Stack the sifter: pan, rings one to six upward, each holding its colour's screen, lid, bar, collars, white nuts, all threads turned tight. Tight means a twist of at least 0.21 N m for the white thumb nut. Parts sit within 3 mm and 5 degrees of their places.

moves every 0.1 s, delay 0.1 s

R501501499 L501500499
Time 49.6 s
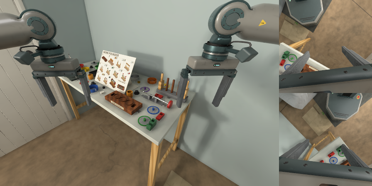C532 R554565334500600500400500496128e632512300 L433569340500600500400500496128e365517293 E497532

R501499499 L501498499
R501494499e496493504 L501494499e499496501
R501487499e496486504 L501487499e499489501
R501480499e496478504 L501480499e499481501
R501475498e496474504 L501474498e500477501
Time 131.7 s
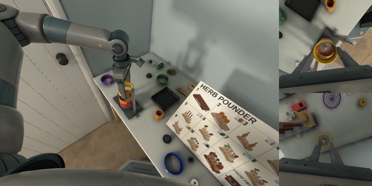C552 R695636250499600500485499599031e651571176 L482620349500600500481500402089e398536343 E508552

hold
hold
hold
hold
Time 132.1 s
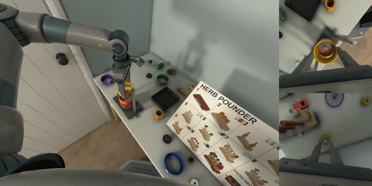C552 R695637249500600500485500599031e651572176 L482620349500600500481500402089e398536343 E508552

R498498500
L498500500
R498498500
hold
L499499499
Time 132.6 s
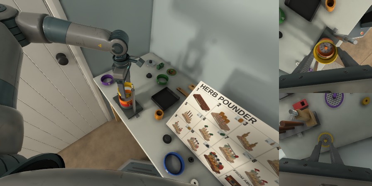C552 R695636249500600500485500599031e651571176 L482620349500600500481500402089e398536343 E508552

hold
R499501499 L499501499
R502513500 L497509499
R504527501e502503505 L496519498
R504536501e502505506 L496522498
R501537501e501507505 L498520498
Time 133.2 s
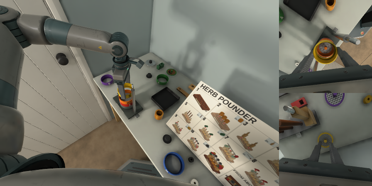C552 R696642250500600500485500599031e651572178 L481624349500600500481500402089e398539343 E508552

R500530499e501505504 L499514499
R499522499e500504502 L499511499
R499511499
hold
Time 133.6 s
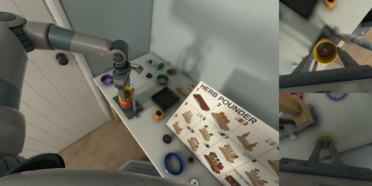C552 R696653249500600500485500599031e651574178 L481630349500600500481500402089e398542344 E508552

hold
R499499499500500500479
hold
hold
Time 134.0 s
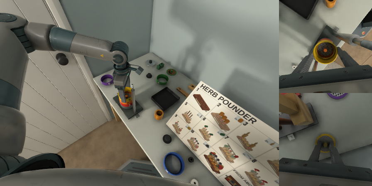C552 R697654250500600500485500599016e651574178 L481630349500600500481500402089e398542344 E508552

hold
hold
R499499500500500500495
hold
hold
R499499499 L499500499500500500514
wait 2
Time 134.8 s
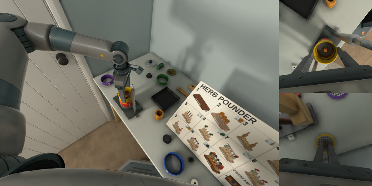C552 R697654250500600500485500599014e651574178 L481630349500600500481500402101e398542344 E508552

hold
R499491499 L499491499
R499476499 L499477499
R497458502e501494499 L492466506e492478494
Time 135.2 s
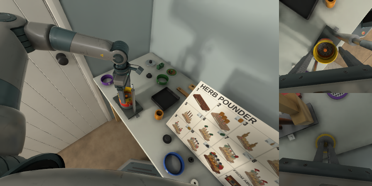C552 R696651249500600500485500599014e651573178 L481627349500600500481500402103e398540343 E508552

R493444506e502493501 L479465519
R486441514e505492506 L466472532
R477445525500501500500e509490513 L457483540
R468456536499502500500e513487520 L452493543500500500503
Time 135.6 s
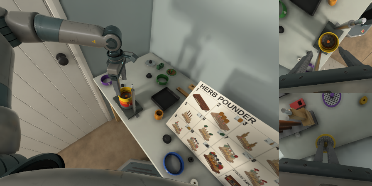C552 R693632254500600501485499599014e652571179 L471617359500600500481500402103e390535339 E508552

R461469544e515488526 L449500543
R457480548500502500500e516487530 L448506541
R455486550500503501500e517486535 L447511538
R455488550501503501500e517482539 L447515536
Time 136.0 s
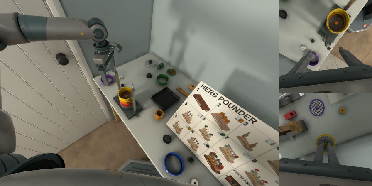C552 R679623271501600500488501599014e658566189 L454618374500600500481500402106e380537333 E508552

R455489551501503501500e517480543 L446518535
R455489551e515479545 L447520534
R455489551501502501500e514478550 L449520532
R455488551501502500500 L454518528
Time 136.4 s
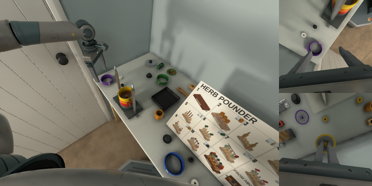C552 R663620289500600500491500600014e664559204 L435626386500600499481500402106e374542329 E508552

R455489549500503500500 L462515522
R455489550500503500500 L473510515
R455489550501503501500
R455489550501502501500 L495501502
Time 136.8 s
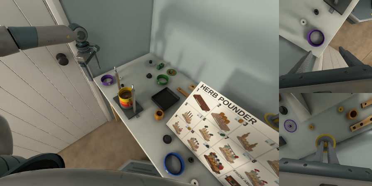C552 R648617307501600499495501600014e667548224 L425630392500600500481500402106e372545327 E508552

R455489550501502501500
R455489550501502501500
R455489551501503500500
R454489550501503500500
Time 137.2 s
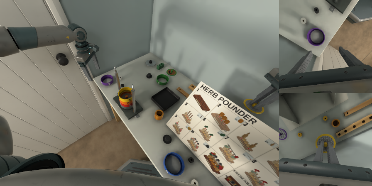C552 R632613325500600500498500600014e665539247 L425630392500600500481500402106e372545327 E508552

R453489549501503500500e479478565
R450490544e476480562
R446491539501502500500e474481558
R441494531501502501500e472485555 L500498499
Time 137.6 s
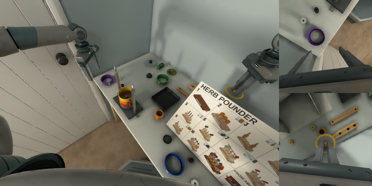C552 R615610342500600500501500600014e657531268 L425630392500600500481500402106e372545327 E508552

R437496522500503501500e472487550
R434499513500503501500e471489546
R432501506500503500500
R432502502
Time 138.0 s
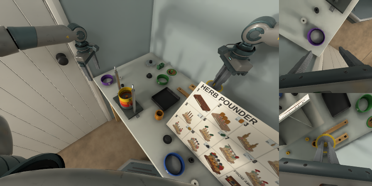C552 R592609348500600500504500600014e647526285 L425630392500600500481500402106e372545327 E508552

R431502499501502501500
R432502498501503501500e464493540
R432502498e459491541
R432502498500503501500
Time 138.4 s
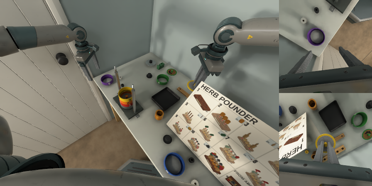C552 R567610348501600500508500600014e634523300 L425630392500600500481500402106e372544327 E508552

R432502498
R432503498500503501500
R432503499
R432502499500503500500e444498535
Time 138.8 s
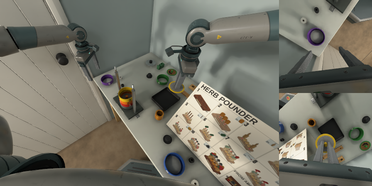C552 R543612348500600500511500599014e618522313 L425630392500600500481500402106e372545327 E508552

R432502498e442498532
R432502498500503501500e440498528
R432502498501503501500
R433503499
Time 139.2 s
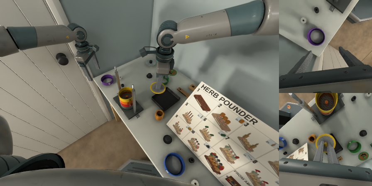C552 R519613348501600500514500599014e597521324 L425630392500600500481500402106e373545327 E508552

R433502498501502501500
R434502498500502501500
R436502498500503501500
R443502499
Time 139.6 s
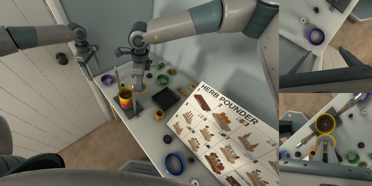C552 R495614348500600499517501599014e575523330 L425630392500600500481500402106e373544327 E508552

R454502499501502500500
R469500499
R484499498
hold
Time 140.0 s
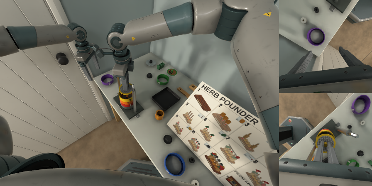C552 R482614348501600500519500598014e562524331 L425630392500600500481500402106e373544327 E508552

R500499499500500501500
hold
hold
hold
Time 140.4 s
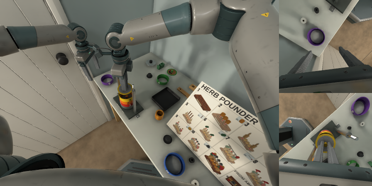C552 R481614348500600500519500598014e562524331 L425630392500600500481500402106e373544327 E508552

R502499498e499499500
R503499498e499499500 L502498499
R503499498
hold
hold
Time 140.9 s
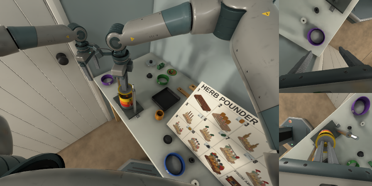C552 R482615348500600500519500598014e562524331 L426630392500600500481500402106e373544327 E508552

R501499499
hold
R501501499
R501511500
R501522500
R501527500
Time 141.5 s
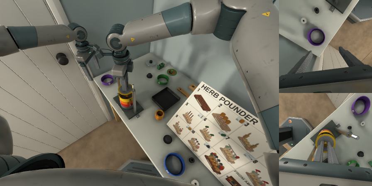C552 R482617348500600500519500598014e562526332 L426630392500600500481500402106e373544327 E508552

R501525500
R501521499
R501517498
R501514498
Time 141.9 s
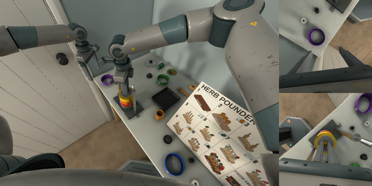C552 R482626348500600500519500598014e561531333 L426630392500600500481500402106e373544327 E508552

R501509499
R501505499
hold
hold
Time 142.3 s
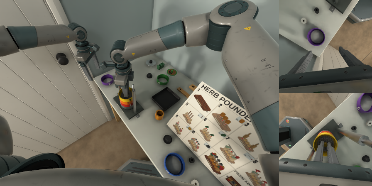C552 R482629348500600500519500598014e561533333 L426630392500600500481500402106e373544327 E508552

hold
R500499499500500500514
hold
hold
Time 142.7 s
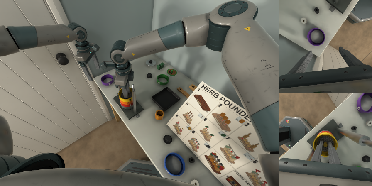C552 R482629348500600500519500598028e561533333 L426630392500600500481500402106e373544327 E508552

hold
R501492498
R501479499
R508466499
R520460498
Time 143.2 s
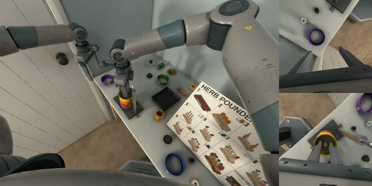C552 R482625348500600500519500598028e562530332 L426630392500600500481500402106e373544327 E508552

R536464497e535477493
R550476497e547481491
R558489495500500500503
R561497492
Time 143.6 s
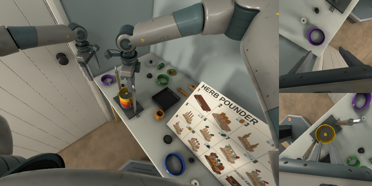C552 R495614348500600500519500598029e578522329 L426630392500600500481500402106e373544327 E508552

R560502485
R557504477
R552506468
R547507461e544498482
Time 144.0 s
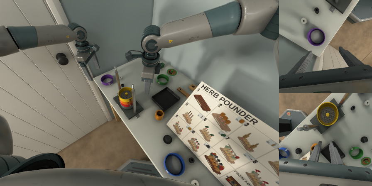C552 R515615342500600501519499598031e597521324 L425630392500600500481500402106e373544327 E508552

R542508457e538500483
R537509455e534501484
R531509458e529503486
R525508464e523503488
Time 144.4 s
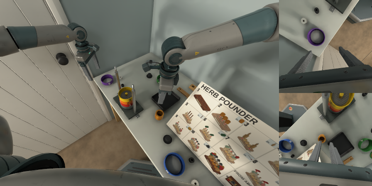C552 R530619328500600501519499598031e610521318 L425630392500600500481500402106e373545327 E508552

R518505475
R510502486
hold
hold
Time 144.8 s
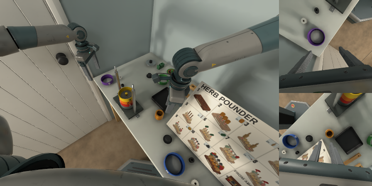C552 R535620320500600501519499598031e614521315 L425630392500600500481500402106e373544327 E508552

hold
hold
hold
B499500494
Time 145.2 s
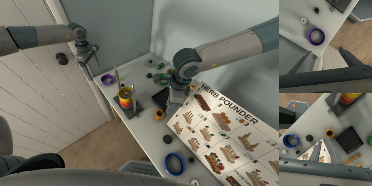C552 R535620320500600500519500598031e614521315 L425630392500600500481500402106e373544327 E508552

B497501484
B494503472
B491504461
B489504451
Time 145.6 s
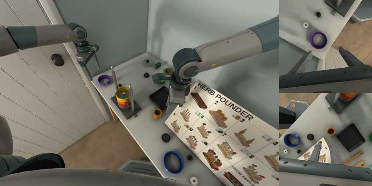C552 R535620320500600500519500598031e615521312 L425630392500600500481500402106e374544328 E508552

B487505442
B486506434
B485507428
B484507424
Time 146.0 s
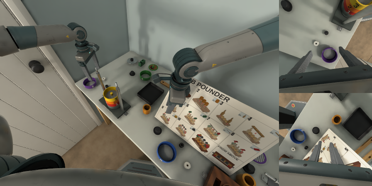C552 R535620320500600500519500598031e616521311 L425630392500600500481500402106e375544329 E508552

B484508421
B483508420
B483508421
B484507424
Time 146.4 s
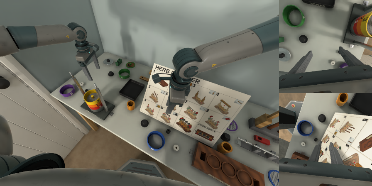C552 R535620320500600500519500598031e616521311 L425630392500600500481500402106e375544329 E508552

B485507428
B486506434
B488505442
B490504451
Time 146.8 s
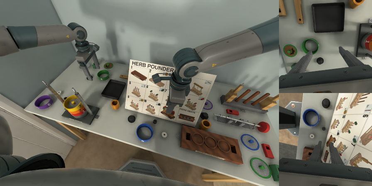C552 R535620320500600500519500598031e616521313 L425630392500600500481500402106e375544329 E508552

B492503461
B494503472
B497502484
hold
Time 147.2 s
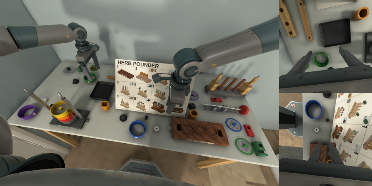C552 R535620320500600500519500598031e614521315 L425630392500600500481500402106e373544328 E508552

hold
hold
hold
hold
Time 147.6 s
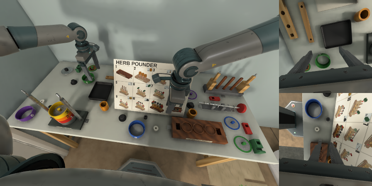C552 R535620320500600500519500598031e614521315 L425630392500600500481500402106e373544327 E508552

R516499498 L488502506500498500500
R532499498500501500500 L474506514500497500500
R550500498 L460511522500495500500
R560500497500502500500e555507458 L456511524500495500500
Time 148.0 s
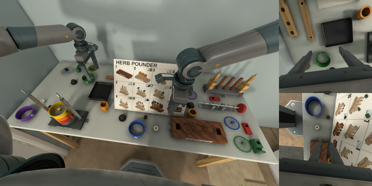C552 R542620320500600500519500598031e623522310 L420631396500600500484500401106e372546326 E508552

R566500496e557506450 L458511522500495501500
R567499496500502500500e555507445 L466508518501496501500
R567500494e552510442 L479505510
R567501493e548513440
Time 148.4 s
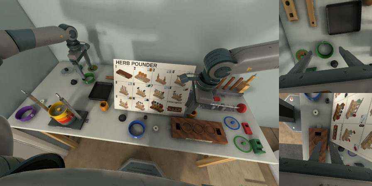C552 R564620319499600500521500598031e643525290 L406635403500600500489500401106e372549327 E508552

R566504489500502499500e542516440
R565507484e538520438
R563509479500502499500e534521435
R560512474e531529432
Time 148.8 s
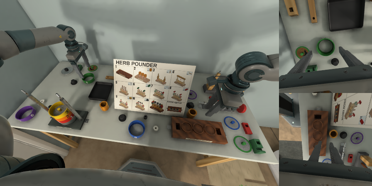C552 R588622315499600500523500597031e658532267 L404636404500600500490500401106e372549327 E508552

R558514469500502499500e525535431
R556516466e520535429
R554518464500502499500e514531429
R552518464
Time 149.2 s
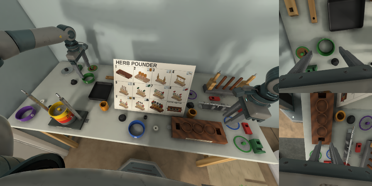C552 R608627305499600500525500597031e666544240 L404635404500600500490500401106e372549327 E508552

R550518464500502499500
R548517465
R541514471
R532510477
